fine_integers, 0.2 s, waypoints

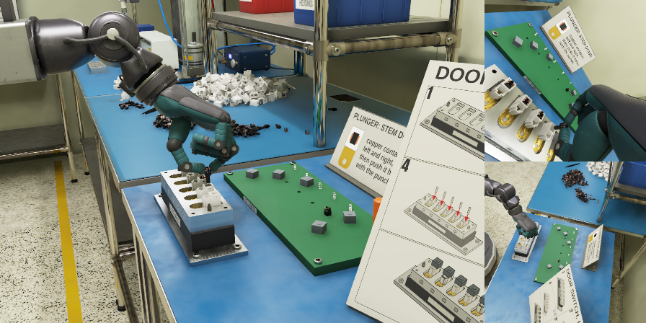R 694 -147 92, -4 -34 -94, 100 -8 -1, 0, tips 17 37 104, 19 57 104, 7 33 76, -8 30 69, -17 31 61. Base. Camera 504 -839 368, 31 89 -34, 94 -34 -4
69396,-14670,9235,21262,19632,-3839,0,1749,3718,10384,1900,5736,10363,676,3299,7632,-789,2955,6939,-1686,3115,6130,0,0,0

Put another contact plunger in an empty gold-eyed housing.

69382,-14738,8461,21564,19581,-3845,20,1782,3981,10205,1982,5458,10230,664,3270,7614,-820,2882,6894,-1690,3056,6145,-16,5,0
